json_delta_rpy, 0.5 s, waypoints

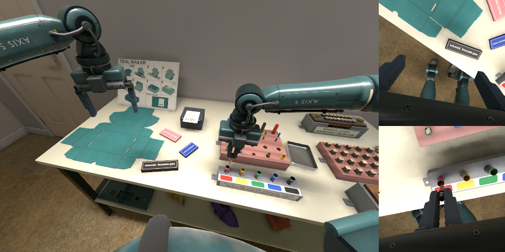R 388 -216 137, 0 -1 -100, -39 -92 0, 9. L 506 139 281, 0 0 -100, 0 -100 0, 110. Base. Camera 113 -16 514, 76 -14 -64, -19 -98 0

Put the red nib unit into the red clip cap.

{"right": {"position": {"x": -1.3, "y": 4.5, "z": -5.9}, "rotation": {"roll": -0.1, "pitch": -0.1, "yaw": -0.4}, "grip": 0.00}, "left": {"position": {"x": 0.0, "y": -0.1, "z": -0.3}}, "base": {"forward": 0.0, "left": 0.2, "turn_left": 0.0}}
